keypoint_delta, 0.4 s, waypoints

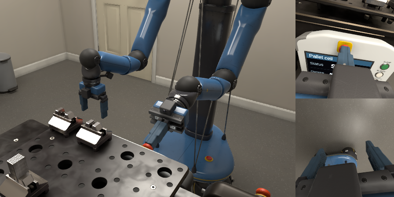R -203 549 897, 0 100 0, -86 0 52, 94. L 19 397 504, -50 28 -82, -85 0 52, 0. Camera 1277, 1 48 88, 100 -3 0

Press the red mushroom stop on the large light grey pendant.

R499501499500500500500500500 L496501522
